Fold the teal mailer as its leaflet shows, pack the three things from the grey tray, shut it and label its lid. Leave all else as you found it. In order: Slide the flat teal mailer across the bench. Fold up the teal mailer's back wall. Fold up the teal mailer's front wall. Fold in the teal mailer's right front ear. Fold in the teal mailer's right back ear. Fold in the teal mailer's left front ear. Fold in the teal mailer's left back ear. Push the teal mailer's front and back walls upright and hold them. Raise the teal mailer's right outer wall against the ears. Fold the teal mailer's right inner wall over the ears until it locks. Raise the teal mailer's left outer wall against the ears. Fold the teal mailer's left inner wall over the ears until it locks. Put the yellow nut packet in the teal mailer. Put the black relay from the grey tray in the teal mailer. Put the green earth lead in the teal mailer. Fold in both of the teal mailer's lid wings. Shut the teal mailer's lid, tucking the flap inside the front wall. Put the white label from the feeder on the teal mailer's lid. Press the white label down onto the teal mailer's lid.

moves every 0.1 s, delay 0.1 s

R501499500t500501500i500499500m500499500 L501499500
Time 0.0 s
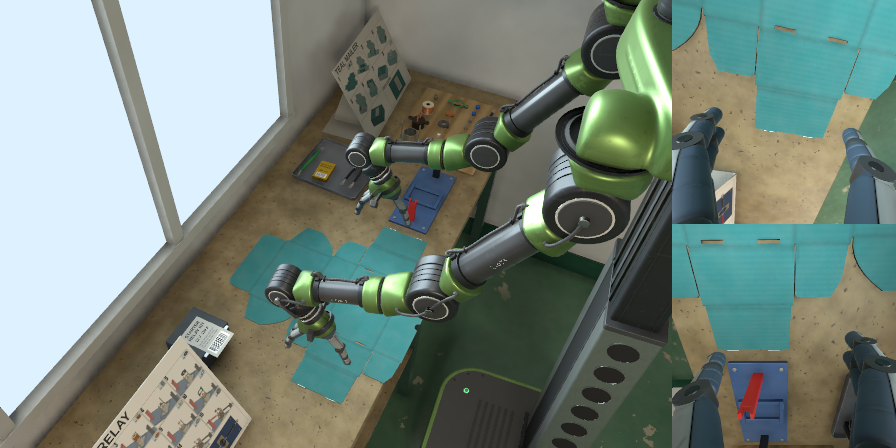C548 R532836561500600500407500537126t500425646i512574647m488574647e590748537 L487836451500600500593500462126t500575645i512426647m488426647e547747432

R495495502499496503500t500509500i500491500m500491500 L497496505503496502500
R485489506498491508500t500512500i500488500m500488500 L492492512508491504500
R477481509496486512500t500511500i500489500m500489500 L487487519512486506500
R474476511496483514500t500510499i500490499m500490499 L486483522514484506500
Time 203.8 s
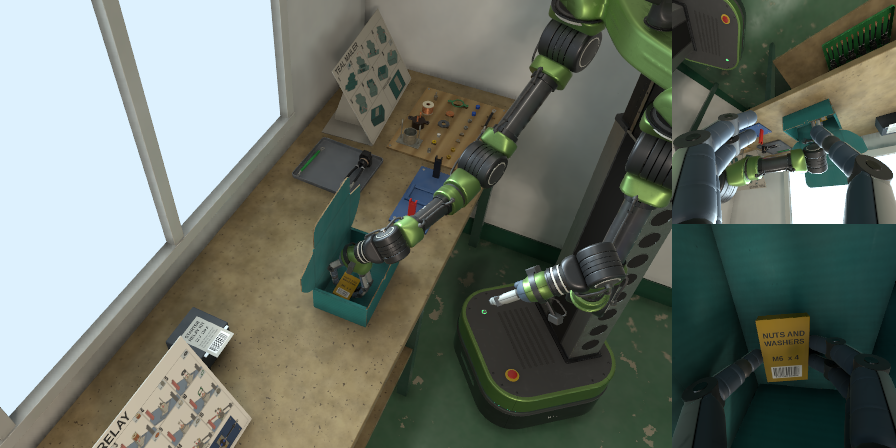C548 R505853512478598499589519458047t500469645i512534646m488533647e596787562 L594789458469585542412491454059t500538646i512463646m488462647e655816480

Rt500496500i500504500m500504500
Rt500492500i500506500m500506500
Rt500491500i500503500m500504500
Rt500492500
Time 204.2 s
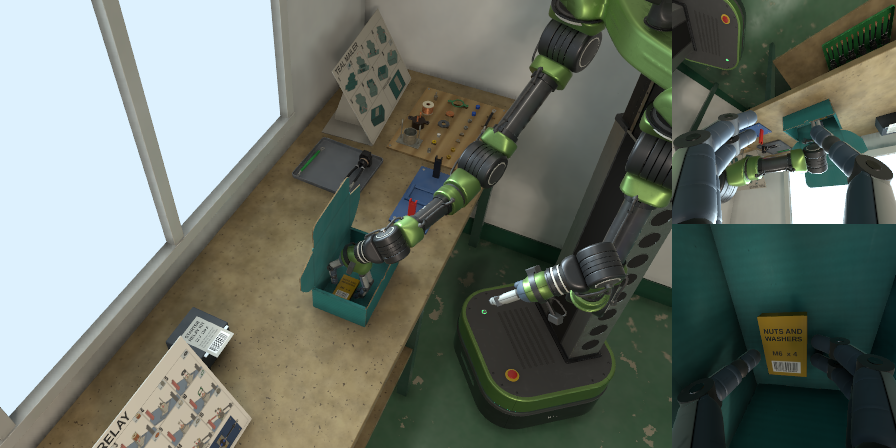C548 R505853512478598499589519458058t500464645i512539646m488538647e596787562 L594789458469585542412491454059t500538646i512463646m488462647e655816480

Rt500494500
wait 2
Rt500500501
hold
Rt500502500
Rt500503500
hold
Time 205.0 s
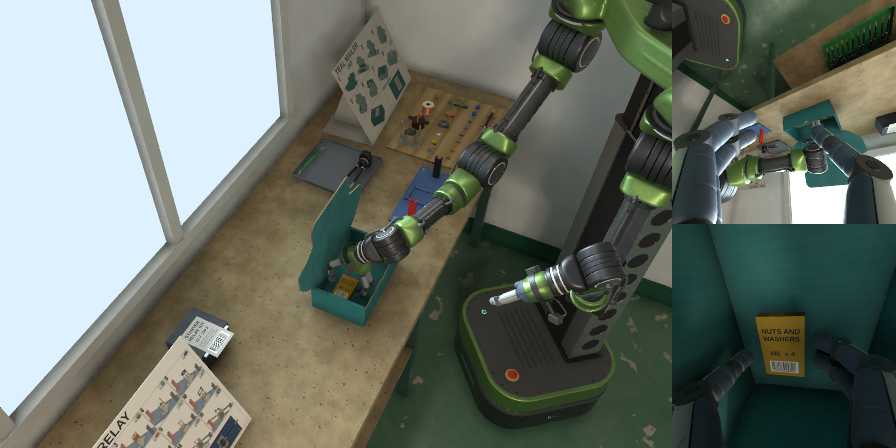C548 R505853512478598499589519458064t500458646i512539646m488539647e596787562 L594789458469585542412491454059t500538646i512463646m488462647e655816480

R501492501
R501481501
R501467501
R502456501
R503449500
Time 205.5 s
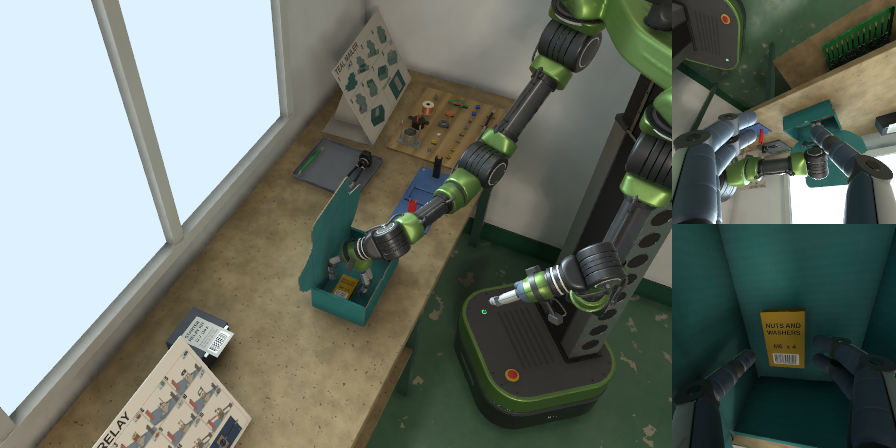C548 R505848512478598498589519458063t500460646i512539646m488539647e597788563 L594790458469585542412491454059t500538646i512463646m488462647e655816480

R503446500
R509455509501500501500t500505500i500495500m500495500
R521473527501501503500
R532490544502502505500t500505499i500495500m500495500
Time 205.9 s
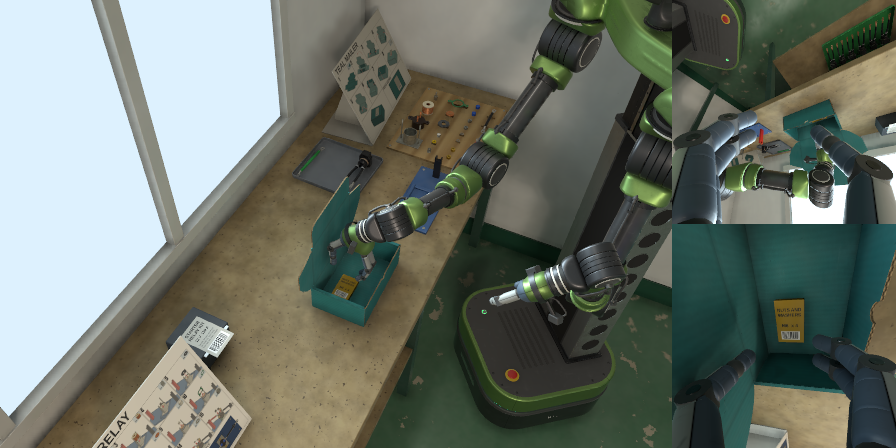C548 R506831512478597499588520458061t500460646i512538646m488538647e598789563 L594789458469585542412491454059t500538646i512463646m488462647e655816480

R537498554502503506500t500501499i500499500m500499500
R536500557502503506500t500507499i500495500m500495500
R534501558502503505500t500502500i500497500m500497500
R530502559502502504500t500506499i500495499m500495499
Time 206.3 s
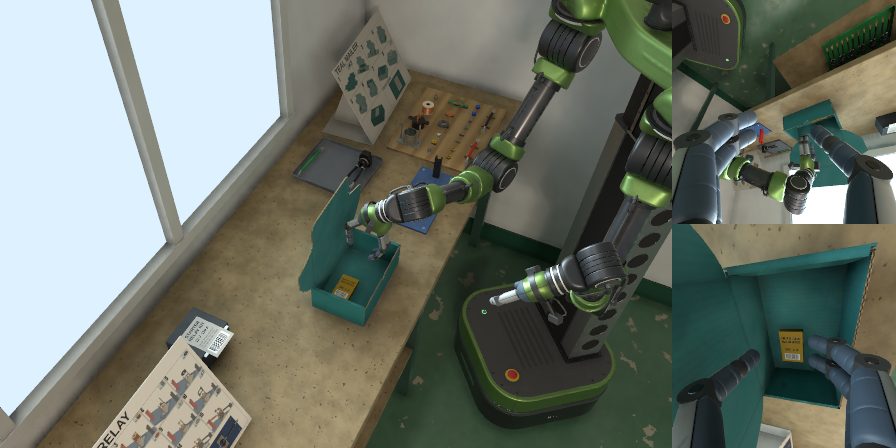C548 R517828528471596501586526456051t500466645i512534646m488534647e610804575 L594789458469585542412491454059t500538646i512463646m488462647e655816480

R527503561502502502500t500499501i500499500m500499500
R524504562502502501500i500501500m500501500
R520505563502502500500t500498501
R515506563502502499500m500501500
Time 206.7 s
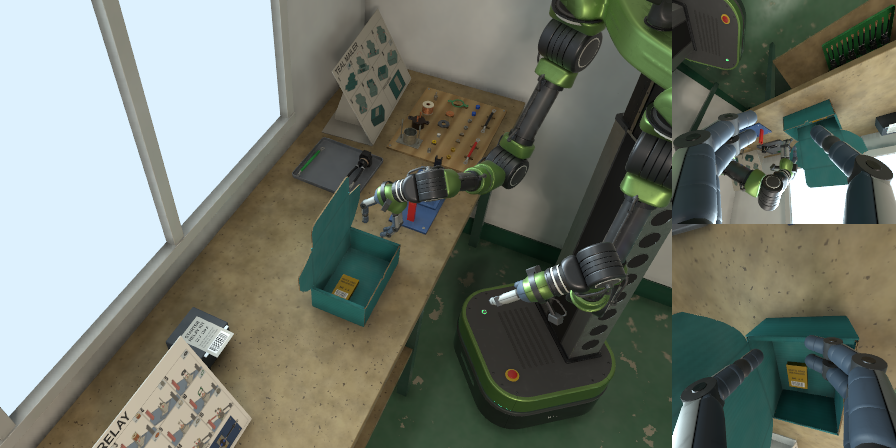C548 R527829549468595503584530454046t500468645i512531646m488531646e622813589 L594789458469585542412491454059t500538646i512463646m488462647e655816479

R509506564501502497500
R504506565500501496500
R500506565500501495500
R497505566500501494500
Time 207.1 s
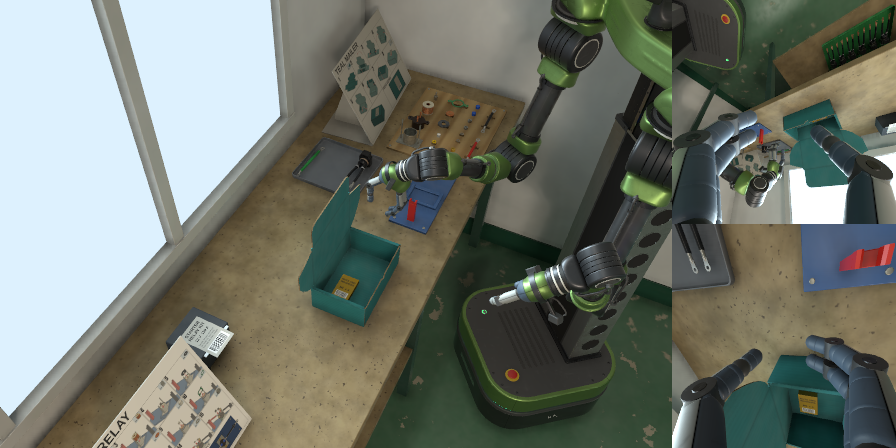C548 R531831571471595505584528453048t500467646i512532646m488532646e631817599 L594789458469585542412491454059t500538646i512463646m488462647e655816479

R495504565500501494500
R493504565499501493500
R492504565499500493500
R491503565499500492500
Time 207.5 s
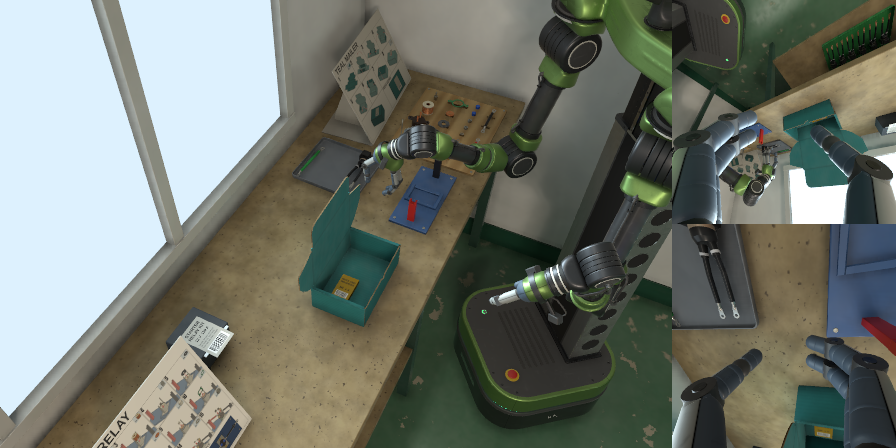C548 R530833594478597504585521452048t500467646i512532646m488532646e632818605 L594789458469585542412491454059t500538646i512463646m488462647e655816479

R490503565499500492500
R490502565499500492500
R490503565498500492500
R490502565498500491500
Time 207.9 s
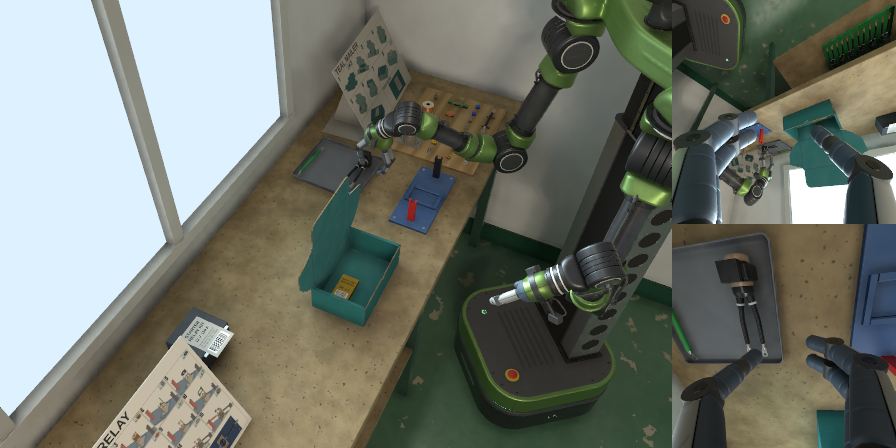C548 R526835616488599503587512452048t500467646i512532646m488532646e627817609 L594789458469585542412491454059t500538646i512463646m488462647e655816479

R490502565498500491500
R492501553499499493500
R496500532
R499500513
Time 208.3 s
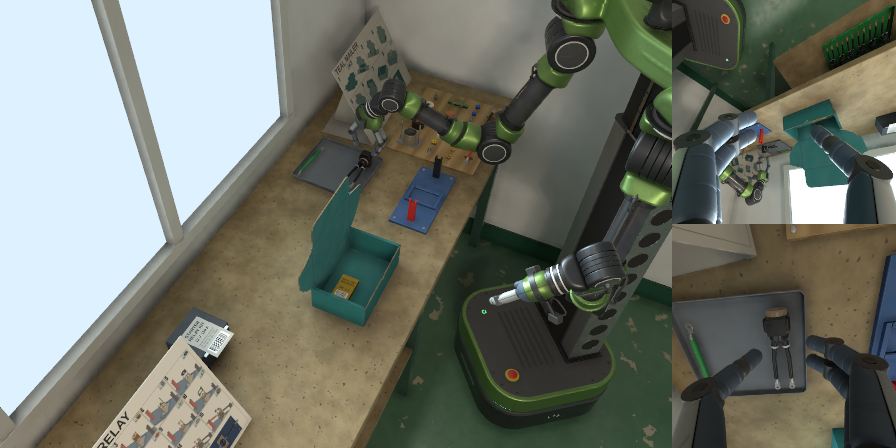C548 R523836638499600500588501452048t500467646i512532646m488532646e617814616 L594789458469585542412491454059t500538646i512463646m488462647e655816480

hold
hold
hold
hold
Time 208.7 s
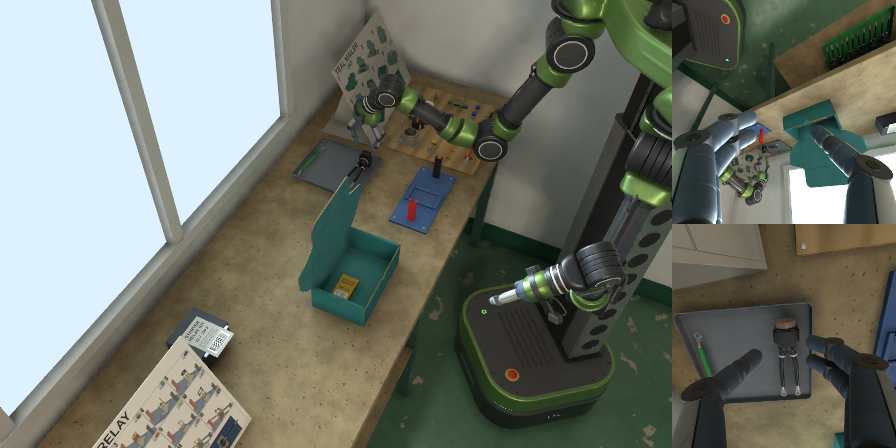C548 R523836641500600500588500453048t500467646i512532646m488532646e616814617 L594789458469585542412491454059t500538646i512463646m488462647e655816480

hold
R501500499
hold
hold
hold
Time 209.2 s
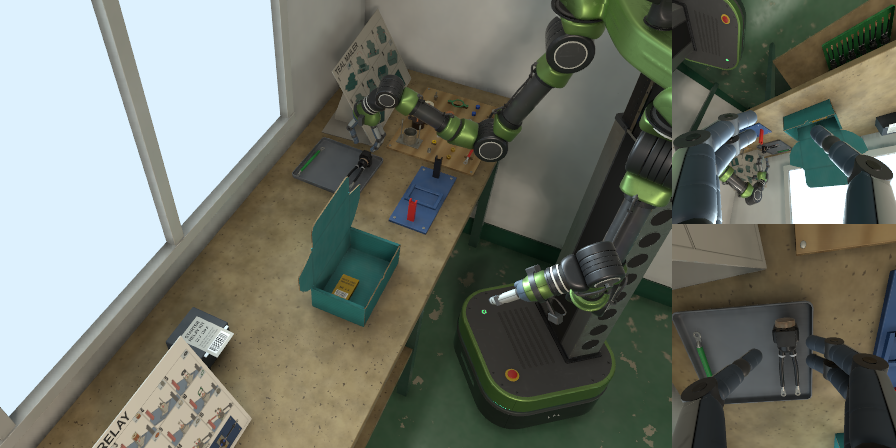C548 R523836641500600500588500453048t500467646i512532646m488532646e616814617 L594789458469585542412491454059t500538646i512463646m488462647e655816480

R503520501t500497499i500503500m500503500
R504538502500499500500t500497499
R505541502t500498500
R503528501
